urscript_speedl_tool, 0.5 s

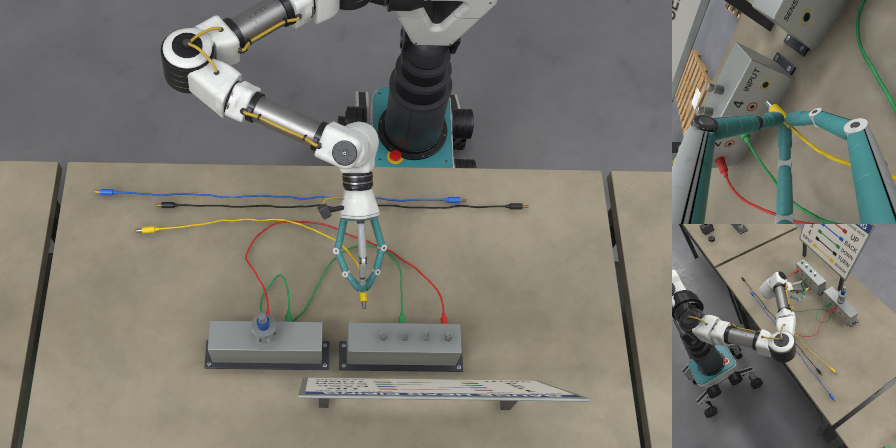R 84 1632 639, 6 64 -76, -4 76 64, 3, tips 0 -7 198, 6 5 200, -7 6 199. Base. Camera 1703, 2 90 43, 100 -2 0

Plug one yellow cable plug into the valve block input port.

speedl(in_tool([0.002, -0.006, 0.028, 0.00, 0.01, 0.02]), a=5)
rq_move(249)
set_thumb([0.000, 0.000, 0.000])
set_index([0.002, 0.001, 0.000])
set_middle([-0.002, 0.002, 0.000])
set_base([0.000, 0.000, 0.000])
